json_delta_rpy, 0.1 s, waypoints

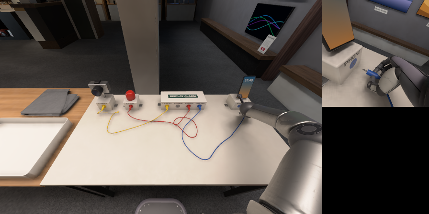R 592 -529 31, 51 -4 -86, -7 -100 0, 3, tips 14 27 90, 15 46 92, 5 38 52, -8 37 47. Base. Head 0 46. Camera 132 -2 569, 69 0 -72, 0 -100 0

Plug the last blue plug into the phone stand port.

{"arm": {"position": {"x": 3.1, "y": -1.0, "z": 0.8}, "rotation": {"roll": 0.0, "pitch": 0.0, "yaw": -0.1}, "grip": 0.00, "thumb": {"thumb_x": 0.1, "thumb_y": 7.1, "thumb_z": -3.3}, "index": {"index_x": 3.1, "index_y": -10.9, "index_z": -7.1}, "middle": {"middle_x": 0.0, "middle_y": 0.0, "middle_z": 0.2}, "ring": {"ring_x": 0.1, "ring_y": -1.0, "ring_z": -0.1}}, "base": {"forward": 0.0, "left": 0.3, "turn_left": 0.0}, "head": {"pan": 0.2, "tilt": -0.2}}
